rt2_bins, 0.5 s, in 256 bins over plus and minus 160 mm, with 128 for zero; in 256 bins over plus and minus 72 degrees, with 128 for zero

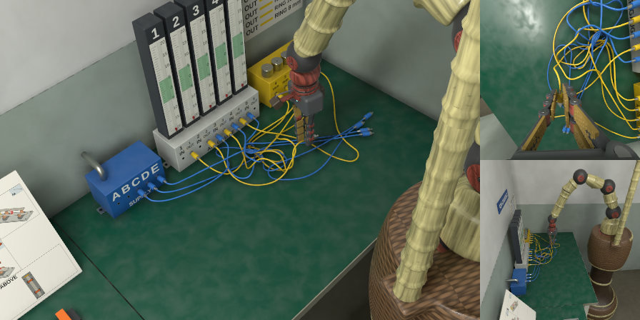R 544 108 114, 1 -6 -100, 100 10 1, 12. Base. Camera -396 584 1186, 64 -20 -74, -36 -93 -6

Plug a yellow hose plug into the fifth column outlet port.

0 174 137 128 127 129 195 254 128 128 128
